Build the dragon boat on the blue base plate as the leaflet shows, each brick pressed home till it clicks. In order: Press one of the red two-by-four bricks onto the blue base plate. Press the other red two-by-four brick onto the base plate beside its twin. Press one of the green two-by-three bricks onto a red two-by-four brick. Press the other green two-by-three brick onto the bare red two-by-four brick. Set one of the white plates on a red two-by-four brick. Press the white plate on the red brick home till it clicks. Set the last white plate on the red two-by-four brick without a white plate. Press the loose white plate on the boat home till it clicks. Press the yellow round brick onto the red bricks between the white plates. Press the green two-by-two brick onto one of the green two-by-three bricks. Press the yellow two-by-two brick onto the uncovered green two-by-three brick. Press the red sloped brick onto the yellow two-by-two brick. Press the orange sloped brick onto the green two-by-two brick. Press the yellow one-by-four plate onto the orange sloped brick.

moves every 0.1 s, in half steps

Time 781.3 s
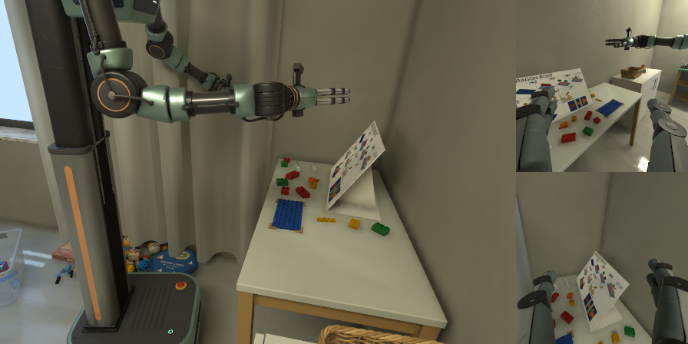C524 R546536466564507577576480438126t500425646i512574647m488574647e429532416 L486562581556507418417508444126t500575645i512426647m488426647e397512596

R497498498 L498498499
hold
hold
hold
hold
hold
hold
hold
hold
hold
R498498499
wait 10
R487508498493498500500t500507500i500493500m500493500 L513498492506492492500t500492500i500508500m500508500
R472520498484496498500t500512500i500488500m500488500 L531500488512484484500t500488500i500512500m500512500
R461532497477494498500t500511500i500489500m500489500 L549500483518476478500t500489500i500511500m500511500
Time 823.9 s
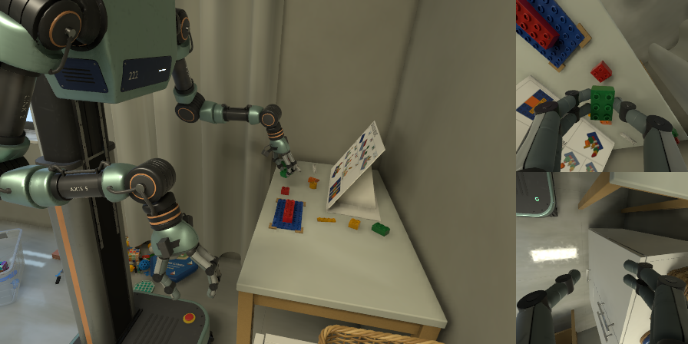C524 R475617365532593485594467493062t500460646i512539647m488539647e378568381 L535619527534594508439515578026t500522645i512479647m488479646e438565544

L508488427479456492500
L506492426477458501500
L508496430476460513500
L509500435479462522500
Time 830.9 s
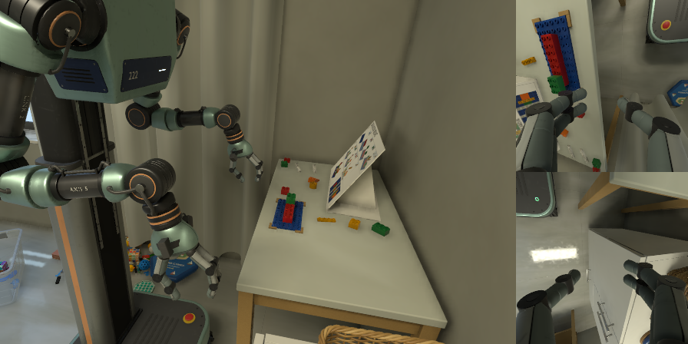C524 R475617364532593485594467493062t500460646i512539647m488539647e378568381 L499617502535594503410533529044t500531645i512470647m488470647e402568520

L500500500
L500502500
hold
hold
hold
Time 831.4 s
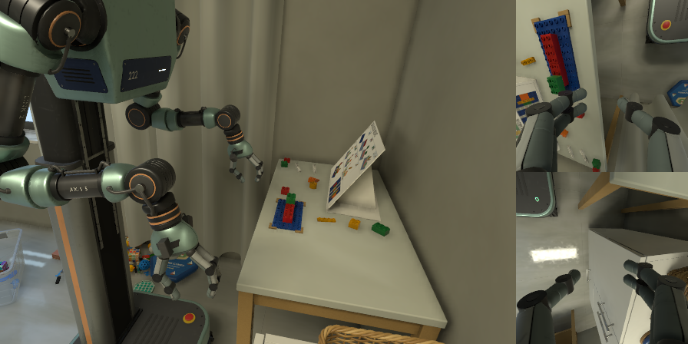C524 R475617365532593485594467493062t500460646i512539647m488539647e378568381 L499617502535594503410533529044t500531645i512470647m488470647e402568519

R508504489
R519510474
R529514459502502501500 L500498500
R535518451503504502500
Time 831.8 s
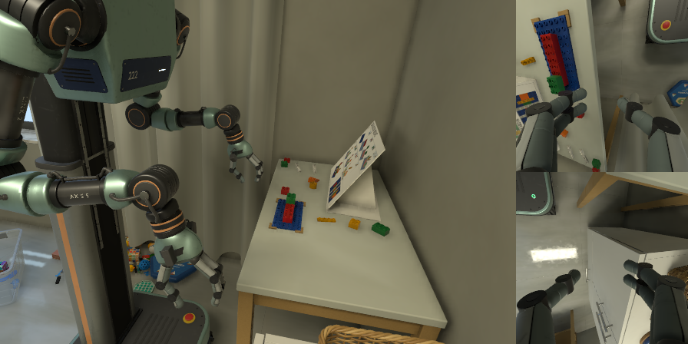C524 R479619360532594485594467493062t500460646i512539647m488539647e381568373 L499617502535594503410533529044t500531645i512470647m488470647e402568520

R531516456
R524510466
R513504482
hold
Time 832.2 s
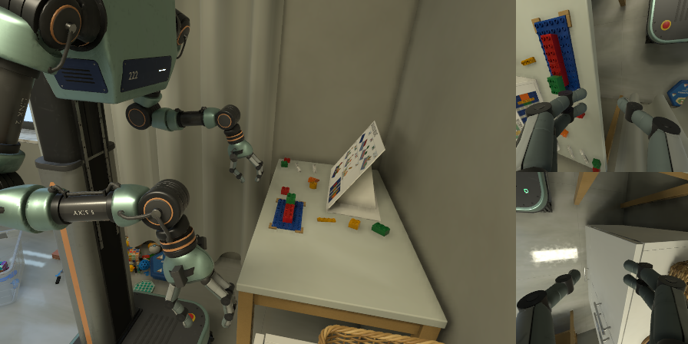C524 R484622352531594486594468491062t500460646i512539647m488539647e387568364 L499617501535594503410533529044t500531645i512470647m488470647e402568520

hold
hold
hold
B500500501
B503501508
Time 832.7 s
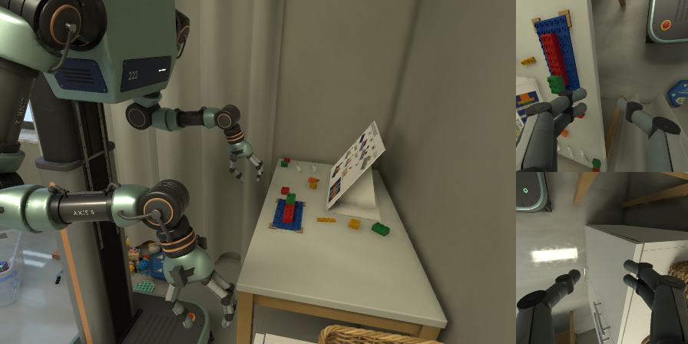C524 R484622352531594486594468491062t500460646i512539647m488539647e387568364 L499617502535594503410533529044t500531645i512470647m488470647e402568520

B507504523
B512507539
B516510553
B519512563
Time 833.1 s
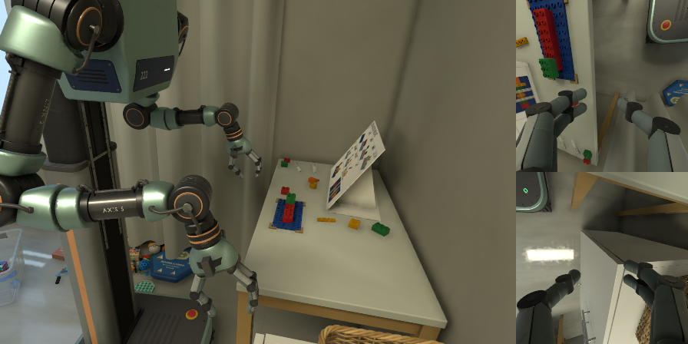C524 R495621360532594488595467499062t500460646i512539647m488539647e400568364 L498617510535593506408533522044t500531645i512470647m488470647e400568521

B521514571
B522514572
B521513569
B519512564
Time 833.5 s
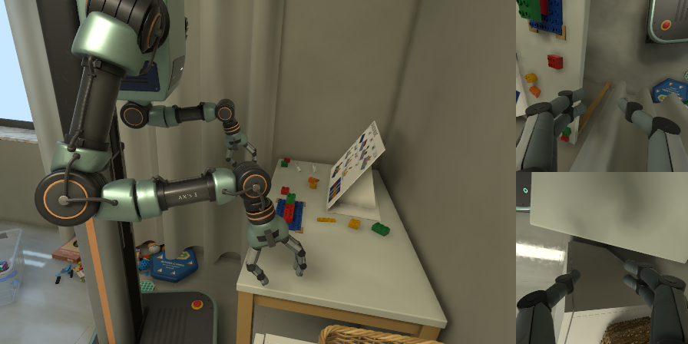C524 R521622385534594495593468518062t500460646i512539647m488539647e427568369 L493617532533594513406533502044t500531645i512470647m488470647e394568523

B515510552
B512507541
B507504525
B503501511
